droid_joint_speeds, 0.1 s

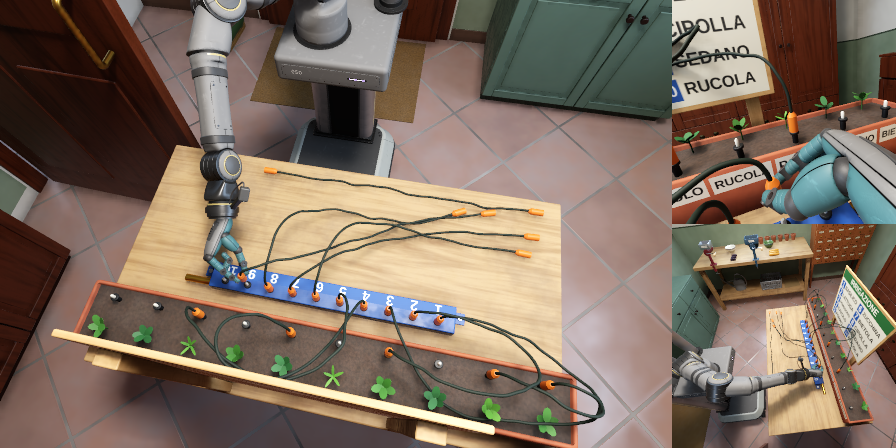R joints 39 72 47 73 -19 -7 32, 726 -20 97, 48 66 -58, 82 -57 3, 3, tips 14 29 105, 13 50 107, 6 38 52. Torso joints 577. Base. Camera 930 255 892, -40 -12 -91, -21 98 -4

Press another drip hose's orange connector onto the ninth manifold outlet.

[0.70, 1.05, 1.15, -0.07, -0.94, -0.16, -0.32, 1.00, 0.000, 0.000, 0.000, 0.000, 0.000, 0.000, 0.000, 0.000, 0.000, -0.002, 0.000, 0.000, 0.00]
